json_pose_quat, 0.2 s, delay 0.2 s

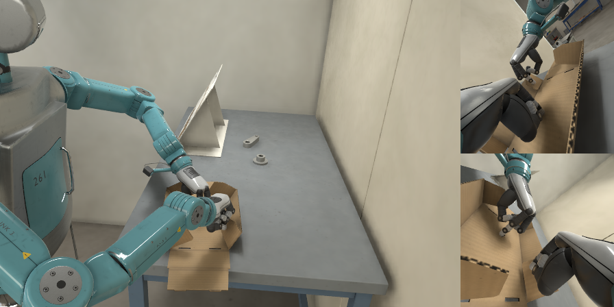R 565 15 42, 30 27 -91, 39 84 38, 0, tips 21 44 80, 18 46 124, 6 43 75. L 499 101 14, 22 -21 -95, -70 65 -30, 0, tips 21 -44 80, 17 -48 125, 6 -44 74. Base. Camera 550 -788 618, 2 91 -42, 100 0 5
{"right": {"position": [0.565, 0.015, 0.042], "rotation": [0.119, 0.227, 0.952, 0.170], "gripper": 0.000, "thumb": [0.021, 0.044, 0.080], "index": [0.018, 0.046, 0.124], "middle": [0.006, 0.043, 0.075]}, "left": {"position": [0.499, 0.101, 0.014], "rotation": [0.062, -0.393, 0.907, -0.141], "gripper": 0.000, "thumb": [0.021, -0.044, 0.080], "index": [0.017, -0.048, 0.125], "middle": [0.006, -0.044, 0.074]}, "base": [0.000, 0.000, 0.000]}

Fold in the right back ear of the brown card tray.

{"right": {"position": [0.541, -0.003, 0.044], "rotation": [0.083, 0.241, 0.945, 0.203], "index": [0.017, 0.050, 0.125], "middle": [0.006, 0.044, 0.074]}, "left": {"position": [0.500, 0.101, 0.005], "rotation": [0.059, -0.395, 0.907, -0.135], "thumb": [0.021, -0.045, 0.081], "index": [0.015, -0.057, 0.127]}}
